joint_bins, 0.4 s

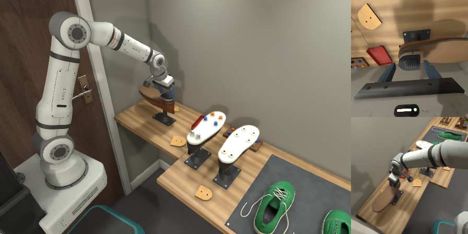R joints 16 20 106 3 35 -6, 608 -156 192, 33 -7 -94, 21 98 0, 76. Torso joints 437. Camera -224 -668 778, 70 39 -60, 48 -88 -1

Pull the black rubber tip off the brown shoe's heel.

128 129 128 128 127 128 111 128
